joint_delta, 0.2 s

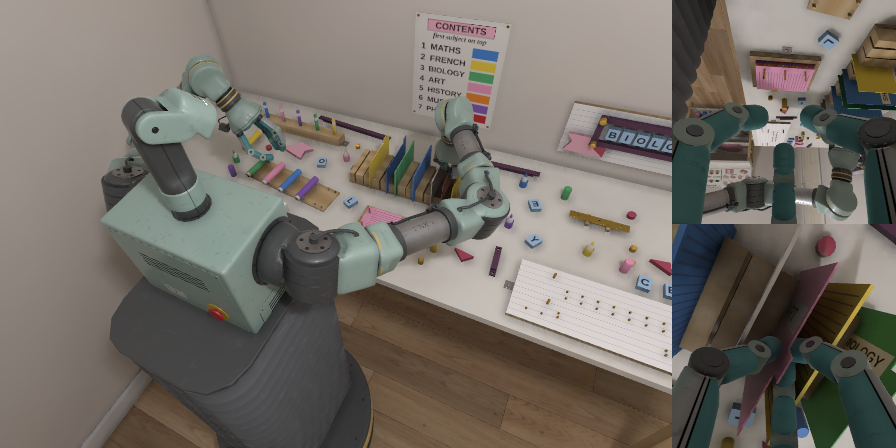R joints 73 39 -69 77 -146 103 -88, 638 -291 106, 24 0 -97, 0 -100 0, 2, tips 0 -10 146, 6 4 147, -7 4 146. L joints 67 45 -40 131 -115 110 83, 381 108 272, 6 -57 -82, 82 50 -29, 29, tips 0 23 147, 19 -11 147, -20 -11 147. Torso joints 365. Base. Camera -271 -497 996, 52 37 -77, 46 -88 -10

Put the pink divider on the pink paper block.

R503500500501500502500498t500508496i490494493m510494494 L500500500500500500500501t500500500i500500500m500500500 B500500500
